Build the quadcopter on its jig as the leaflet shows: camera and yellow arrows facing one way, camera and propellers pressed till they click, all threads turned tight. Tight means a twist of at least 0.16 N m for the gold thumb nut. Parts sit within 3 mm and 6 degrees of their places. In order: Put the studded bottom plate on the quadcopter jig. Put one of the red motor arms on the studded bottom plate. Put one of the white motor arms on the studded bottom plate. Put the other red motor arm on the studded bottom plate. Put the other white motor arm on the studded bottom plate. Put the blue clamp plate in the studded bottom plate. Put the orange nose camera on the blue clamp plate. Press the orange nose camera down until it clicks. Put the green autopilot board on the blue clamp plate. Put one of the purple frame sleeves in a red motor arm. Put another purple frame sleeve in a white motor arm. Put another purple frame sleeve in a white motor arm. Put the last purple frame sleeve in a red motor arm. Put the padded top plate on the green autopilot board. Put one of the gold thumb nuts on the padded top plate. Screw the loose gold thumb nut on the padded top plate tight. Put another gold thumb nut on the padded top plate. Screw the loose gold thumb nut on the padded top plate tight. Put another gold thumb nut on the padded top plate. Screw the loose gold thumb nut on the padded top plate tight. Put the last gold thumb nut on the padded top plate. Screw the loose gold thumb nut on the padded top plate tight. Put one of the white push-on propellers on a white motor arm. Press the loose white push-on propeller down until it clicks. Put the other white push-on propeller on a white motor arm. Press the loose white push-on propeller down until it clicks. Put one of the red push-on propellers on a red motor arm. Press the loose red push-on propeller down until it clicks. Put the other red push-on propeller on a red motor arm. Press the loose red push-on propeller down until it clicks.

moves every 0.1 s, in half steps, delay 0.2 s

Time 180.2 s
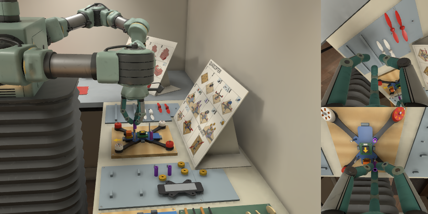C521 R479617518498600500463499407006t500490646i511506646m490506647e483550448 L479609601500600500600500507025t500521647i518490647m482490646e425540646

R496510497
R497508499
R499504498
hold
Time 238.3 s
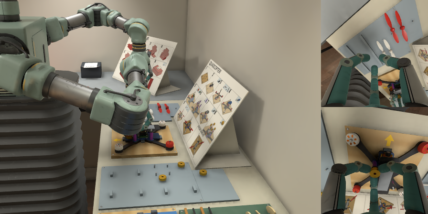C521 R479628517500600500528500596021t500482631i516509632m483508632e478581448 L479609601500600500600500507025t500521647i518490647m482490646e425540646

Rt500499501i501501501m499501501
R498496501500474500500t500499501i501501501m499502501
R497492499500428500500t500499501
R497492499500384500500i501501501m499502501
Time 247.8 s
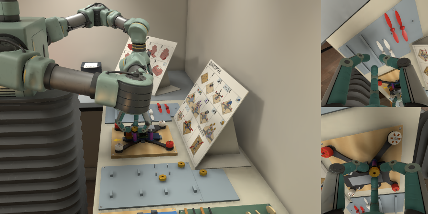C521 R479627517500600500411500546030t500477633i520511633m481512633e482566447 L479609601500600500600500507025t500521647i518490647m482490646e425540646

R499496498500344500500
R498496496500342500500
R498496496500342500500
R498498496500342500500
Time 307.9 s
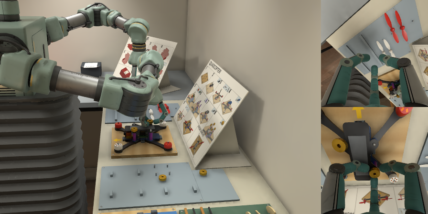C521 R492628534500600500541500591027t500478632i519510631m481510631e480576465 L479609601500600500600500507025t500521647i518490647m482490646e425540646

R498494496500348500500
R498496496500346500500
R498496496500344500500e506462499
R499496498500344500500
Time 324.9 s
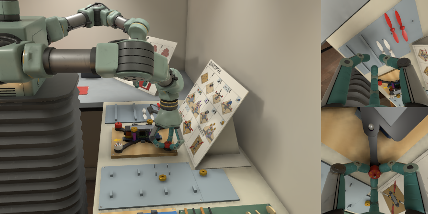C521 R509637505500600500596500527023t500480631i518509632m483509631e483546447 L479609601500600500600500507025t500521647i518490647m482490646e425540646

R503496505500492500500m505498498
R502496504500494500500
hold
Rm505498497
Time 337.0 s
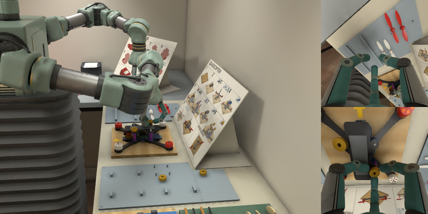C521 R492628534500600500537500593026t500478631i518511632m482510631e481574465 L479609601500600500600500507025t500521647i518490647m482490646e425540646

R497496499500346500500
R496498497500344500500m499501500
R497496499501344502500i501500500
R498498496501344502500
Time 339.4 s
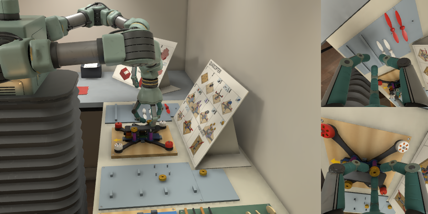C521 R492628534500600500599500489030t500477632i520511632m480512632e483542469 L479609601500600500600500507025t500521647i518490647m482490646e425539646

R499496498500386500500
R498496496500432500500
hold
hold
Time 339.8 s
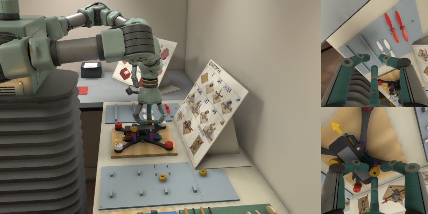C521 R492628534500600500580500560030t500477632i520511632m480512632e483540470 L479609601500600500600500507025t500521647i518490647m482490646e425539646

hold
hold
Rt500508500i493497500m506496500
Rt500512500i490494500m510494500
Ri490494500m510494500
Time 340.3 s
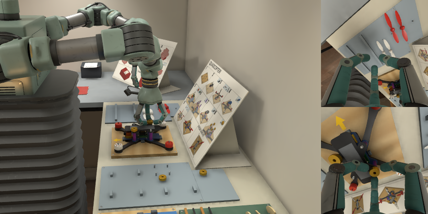C521 R492628534500600500576500565029t500477632i520511632m480512632e483539470 L479609601500600500600500507025t500521647i518490647m482490646e425539646

Rt500500498i498499497m502499497
Rt500504494i493496492m508495492
Rt500508491i487493487m513492487
R499498498500520500500t500509493
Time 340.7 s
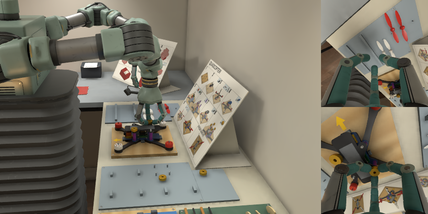C521 R492627534500600500576500565019t500483633i515509633m484509633e483539470 L478609601500600500600500507025t500521647i518490647m482490646e425539646

R499496498500564500500i488493491m512493491
R499494498502610499500t500508495i489493492
R498494496502640499500
R498494496500652500500t500505497i492496495m508494495e503526494
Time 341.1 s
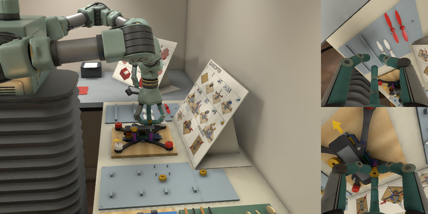C521 R492628534500600500585501552017t500484631i514508631m486509631e483540470 L479609601500600500600500507025t500521647i518490647m482490646e425539646

R498496496500656500500t500506497i491496495
R497496499500656500500t500507496i489495493m509493493
R496496497500656500500t500508495i488494492m511492492
R496496497500656500500
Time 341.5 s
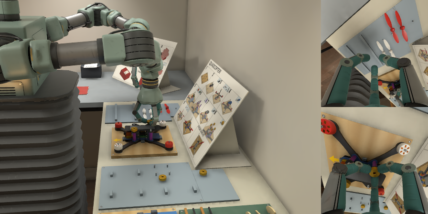C521 R492628534500600500597500475017t500483631i515508631m486509631e483543469 L479609601500600500600500507025t500521647i518490647m482490646e425540646

R496496497500658500500
R496496497500658500500
R496496497500658500500
R496496497500658500500
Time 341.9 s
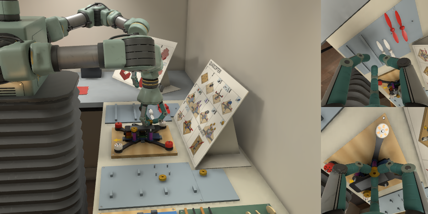C521 R492628534500600500546500411017t500483631i515507631m486509631e483546468 L479609601500600500600500507025t500521647i518490647m482490646e425540646

R496496497500656500500
R496496497500656500500
R496496497500656500500e500540496
R496496497500658500500
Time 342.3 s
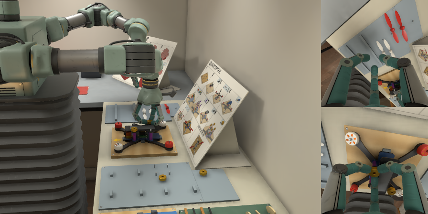C521 R492628534500600500464500407017t500483631i515507631m486509631e484550466 L479609601500600500600500507025t500521647i518490647m482490646e425540646

R497496499500658500500
R499496498500658500500i488495492m510491491
R499496498498656501500
R498496496498656501500
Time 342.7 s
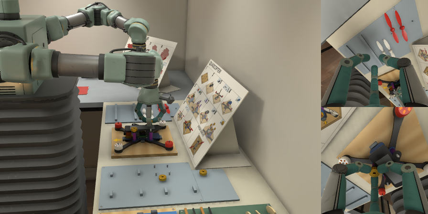C521 R492628534500600501407500464017t500483631i514507631m486509631e484556465 L479609601500600500600500507025t500521647i518490647m482490646e425539646

R498496496500656500500
R496496497500658500500
R497496499500658500500
R497496499500658500500
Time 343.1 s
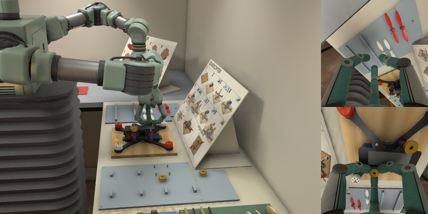C521 R492628534500600500411500546017t500483631i514508631m485508631e483561464 L479609601500600500600500507025t500521647i518490647m482490646e425539646

R497496499500656500500
R499496498500656500500
R498496496500656500500
R498496496500636500500
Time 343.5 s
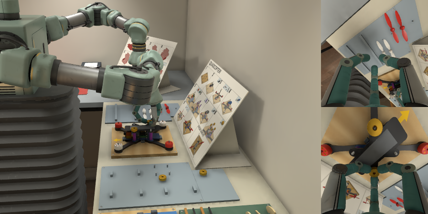C521 R492628534500600500475500597017t500483631i514508631m485508631e482568464 L479609601500600500600500507025t500521647i518490647m482490646e425539646

R498496496500592500500
hold
hold
hold
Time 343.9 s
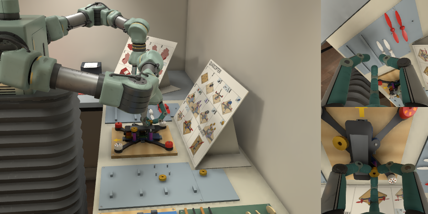C521 R492628534500600500541500591017t500483631i514508631m485508631e481574464 L479609601500600500600500507025t500521647i518490647m482490646e425539646

hold
Rt500507496i491495494m509493493
R498496496500500500500t500503499i496498498m504497498
Rt500499500i501500500m499500500
Rt500498500i502501500m499501500
Rt500497499i502501499m498501499
Rt500497499i502501499m497501499
hold
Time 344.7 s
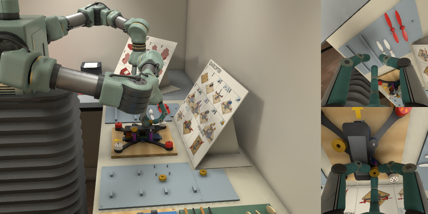C521 R492628534500600500545500589021t500481632i516509632m484509632e481574465 L479609601500600500600500507025t500521647i518490647m482490646e425539646

Ri501501500m499500500
R497496499500496500500t500499501i502501501m499501501
R497496499500458500500t500498501i502501501
R497496499500412500500t500498501i502501501m499501501
R499496498500372500500t500499501i501501501m499501501
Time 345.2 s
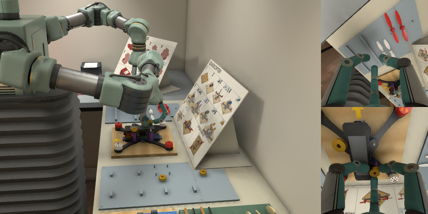C521 R492628534500600500545500589026t500479631i518510631m481510631e481574464 L479609601500600500600500507025t500521647i518490647m482490646e425539646

R499496498502352499500i501501501
R499496498502346499500
R498496496500344500500
R496496497500344500500
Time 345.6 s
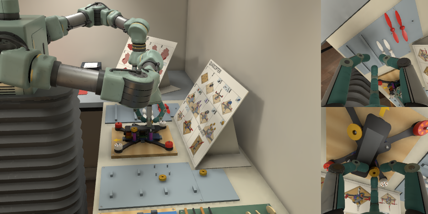C521 R492628534500600500492500600029t500477632i519511632m480511632e482569464 L479609601500600500600500507025t500521647i518490647m482490646e425539646

R496496497500344500500
R497496499500344500500
R499496498500344500500
R499496498500344500500
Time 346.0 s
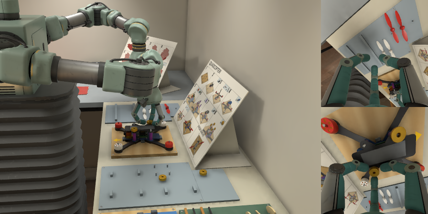C521 R492628534500600500420500561029t500477632i520511633m480511632e483562464 L479609601500600500600500507025t500521647i518490647m482490646e425539646

R498498496500342500500
R498498496500342500500
R499498498500342500500
R497498499500344500500
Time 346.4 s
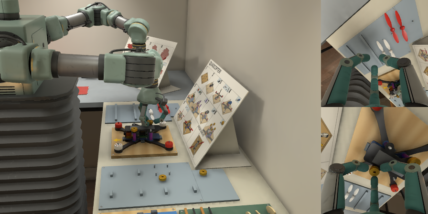C521 R492628534500600500402500481029t500477632i520511633m480511632e484555465 L479609601500600500600500507025t500521647i518490647m482490646e425539646

R497496499501344502500e499480507
R497496499501344502500
R498496496501342502500
R498498496502342499500
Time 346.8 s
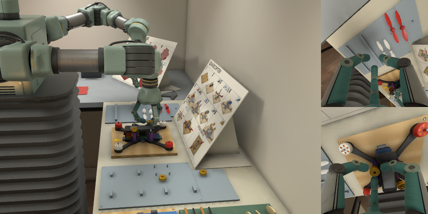C521 R492628534500600500449500414029t500477632i520511633m480511632e484550467 L479609601500600500600500507025t500521647i518490647m482490646e425539646

R498498496502342499500
R499498498502344499500
R499498498500344500500
R499496498500344500500
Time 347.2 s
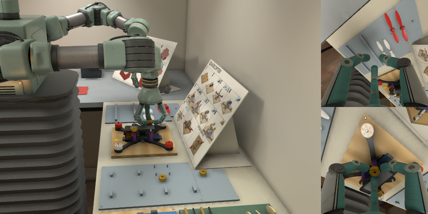C521 R492628534500600500530500405029t500477632i520511633m480511632e483546467 L479609601500600500600500507025t500521647i518490647m482490646e425539646

R498496496500344500500
R496496497500342500500
R496496497500342500500
R496498497500342500500
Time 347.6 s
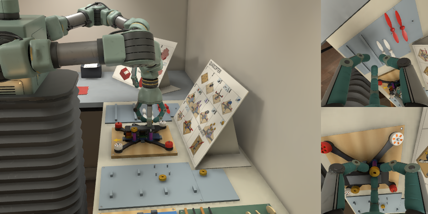C521 R492628534500600500591500459029t500477632i520511633m480511632e483542469 L479609601500600500600500507025t500521647i518490647m482490646e425539646

R499498498500348500500
R499498498500386500500
R499498498500432500500
hold
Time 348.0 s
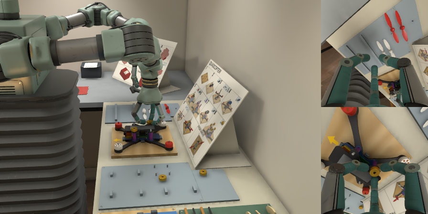C521 R492628534500600500591500541029t500477632i520511633m480511632e483539470 L479609601500600500600500507025t500521647i518490647m482490646e425539646

hold
hold
hold
Rt500508500i494496500m506497500
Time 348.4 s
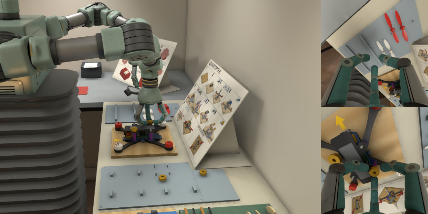C521 R492628534500600500575500566029t500477632i520511633m480511632e482538471 L479609601500600500600500507025t500521647i518490647m482490646e425539646

Rt500512500i490494500m510494500
Rt500508500i492496500m508496500
Rt500500498i498499497m502499497
Rt500504494i493496492m508495492
Rt500509492i487492488m513492488
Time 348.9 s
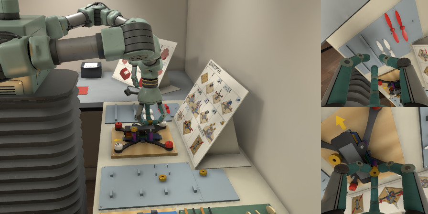C521 R492628534500600500575500566018t500483634i515509634m485509634e482538471 L479609601500600500600500507025t500521647i518490647m482490646e425539646

R497496499502520499500i488493490
R496494497502564499500t500508495i489494492m512493492
R496494497502610499500
R498496496500640500500
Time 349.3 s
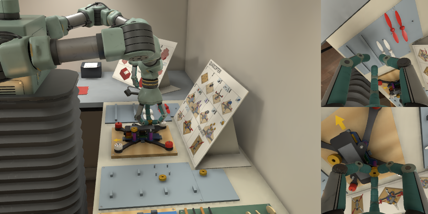C521 R492628534500600500576500565017t500483631i514508631m485509631e482539471 L479609601500600500600500507025t500521647i518490647m482490646e425539646

R498496496500652500500
R498496496500656500500
R498496496500658500500e503526489
R496496497500658500500
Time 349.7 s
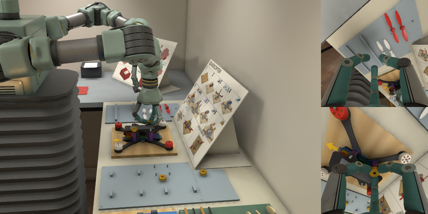C521 R492628534500600500600500507017t500483631i515508631m486509631e483540470 L479609601500600500600500507025t500521647i518490647m482490646e425539646

R496496497500658500500
R497496499500656500500m510491492
R497496499500656500500
R497496499500658500500
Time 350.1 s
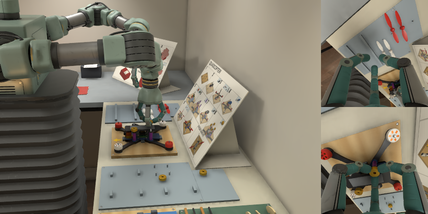C521 R492628534500600500572500430017t500483631i515507631m486509631e483544468 L479609601500600500600500507025t500521647i518490647m482490646e425539646

R496496497500658500500
R496496497499658498500
R498496496499658498500
R496496497499658498500e501538493 Le505502497
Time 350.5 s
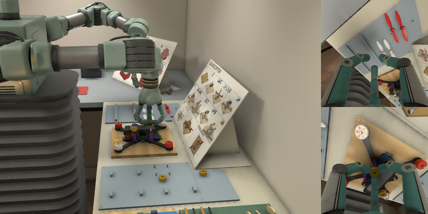C521 R492628534499600500496500400017t500483631i515507631m486509631e484548467 L479609601500600500600500507025t500521647i518490647m482490646e425539646

R498496496500658500500
R498496496500658500500i486497491m509490491
R498496496500658500500
R498496496500658500500
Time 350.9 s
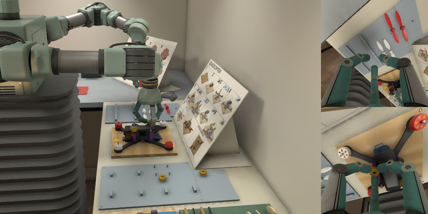C521 R492628534500600500423500437017t500483631i516506631m486509631e484553466 L479609601500600500600500507025t500521647i518490647m482490646e425539646

R496496497500644500500
R498498496500496500500
hold
hold
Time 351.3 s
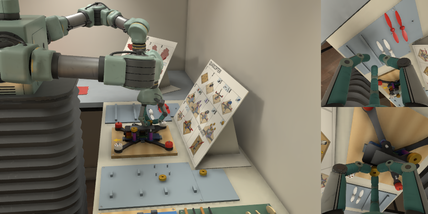C521 R492628534500600500401500515018t500483631i516506631m486509631e483558465 L479609601500600500600500507025t500521647i518490647m482490646e425539646

hold
R497496499i488496493
Rt500509494i488496492m513493491
R497496499500512500500t500510493i487494491m514492490
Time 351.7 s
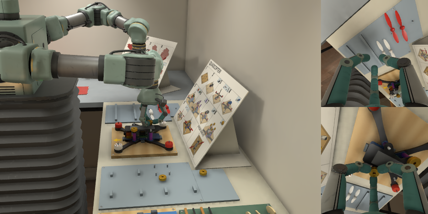C521 R492628534500600500400500494017t500483631i514508631m484506631e484557465 L479609601500600500600500507025t500521647i518490647m482490646e425539646

R497496499500532500500m515492490
R497496499500550500500
R497496499500560500500
R498496496500564500500
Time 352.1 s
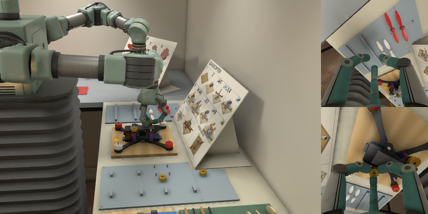C521 R492628534499600500400499498017t500483631i514508631m484507631e484557465 L479609601500600500600500507025t500521647i518490647m482490646e425539646

R498496496501564497500
R498496496499556498500i484497490m512489490
R496496497501544497500
R496496497500532500500i483500490m511487489
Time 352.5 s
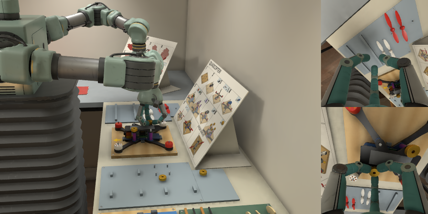C521 R492628534499600500405499530017t500483631i516505631m486509631e483559465 L479609601500600500600500507025t500521647i518490647m482490646e425539646

R496496497500526500500
R496496497500524500500
R498496496500524500500m510485489
R498496496500522500500
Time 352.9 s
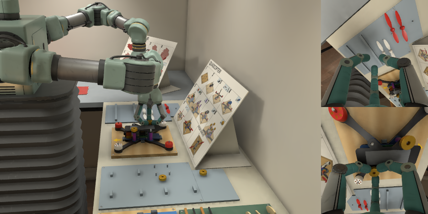C521 R492628534500600500413499549017t500483631i516505631m487510631e483561464 L479609601500600500600500507025t500521647i518490647m482490646e425539646

R498498496500498500500
hold
Ri484499491m509484489
hold
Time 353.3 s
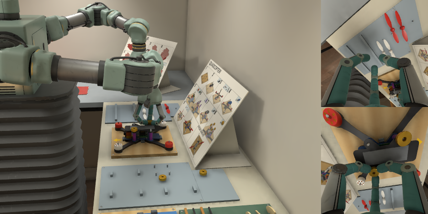C521 R492628534499600500418499557017t500483632i515506631m487510631e483561464 L479609601500600500600500507025t500521647i518490647m482490646e425539646

hold
Rt500509494i489497493m510488491
Rt500503498i495500498m504495497
Rt500499500i501500500m500501500
Rt500498500i502501500m498501500
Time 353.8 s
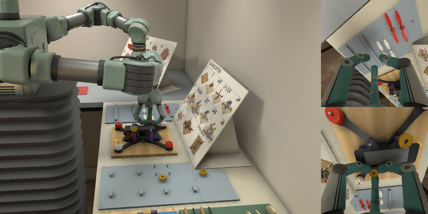C521 R492628534499600500415499553017t500483631i514506631m486510631e483561464 L479609601500600500600500507025t500521647i518490647m482490646e425539646

Rt500497500i503502500m497501500
Rt500496500i503502500m496501500
R497496499
Ri502502500
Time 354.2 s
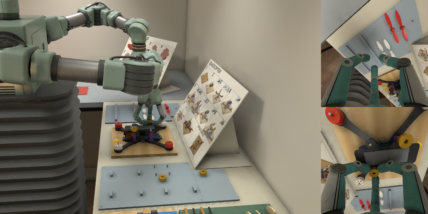C521 R492628534499600500415499553022t500481632i516507631m484512631e483561464 L479609601500600500600500507025t500521647i518490647m482490646e425539646

R497494499t500497501i503503501m497500501
R498482496500494500500i503503501m497500501
R501466490500482500500
R505458477502456499500i502502501
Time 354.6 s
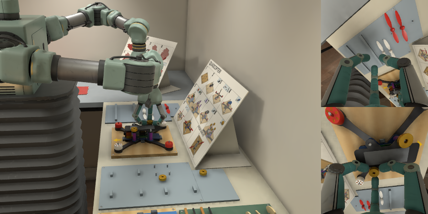C521 R492628534499600500415499553028t500477632i519510631m481512632e483561464 L479609601500600500600500507025t500521647i518490647m482490646e425539646

R510460460502426499500
R511470446502400499500
R516478437500384500500
R518486433500376500500
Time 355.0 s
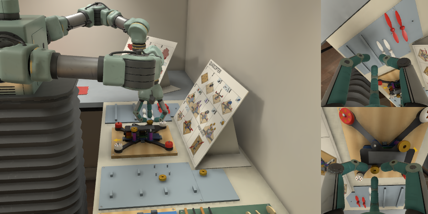C521 R492623532500600500407500537033t500475633i521512632m479512632e484556462 L479609601500600500600500507025t500521647i518490647m482490646e425539646

R522490431499372498500
R522496428500370500500
R522498428500368500500
R523500426500370500500
